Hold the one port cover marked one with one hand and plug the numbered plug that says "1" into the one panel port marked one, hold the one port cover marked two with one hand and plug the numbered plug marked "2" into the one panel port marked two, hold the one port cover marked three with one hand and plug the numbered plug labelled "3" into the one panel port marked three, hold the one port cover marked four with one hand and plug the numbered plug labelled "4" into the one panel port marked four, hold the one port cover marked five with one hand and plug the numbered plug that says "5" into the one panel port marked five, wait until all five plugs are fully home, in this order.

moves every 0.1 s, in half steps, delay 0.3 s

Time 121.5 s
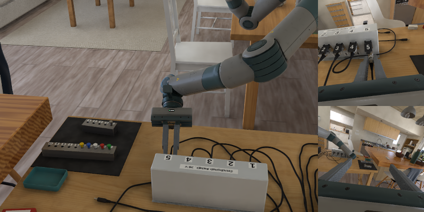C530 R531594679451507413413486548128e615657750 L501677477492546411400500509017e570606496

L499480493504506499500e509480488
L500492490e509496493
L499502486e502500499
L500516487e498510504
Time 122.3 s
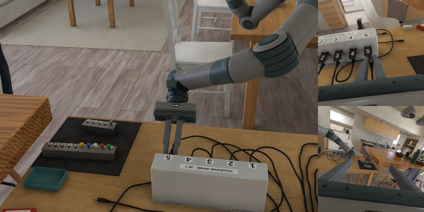C530 R532594679451507413413486548128e615657750 L501673475486550415401500517017e575600490

L504490495500500490500
L508480497
L512478496500500500500
L513482497501500507500
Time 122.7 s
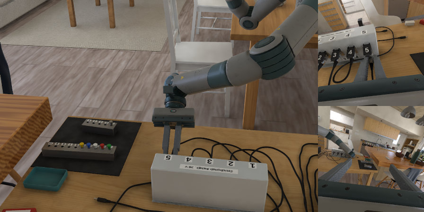C530 R531594679451507413413486548128e615657750 L501676473489550414402506517017e573602492

L510488500501500512500
L506494501503500523500
L503496500505500532500
L503498500506500541500
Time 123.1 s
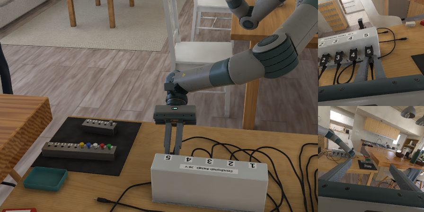C530 R532594679451507413413486548128e615657750 L502674473488550415402505517017e575601491

L503496500508500542500
L504496502509500544500
L504496502507500545500
L504496502507500545500
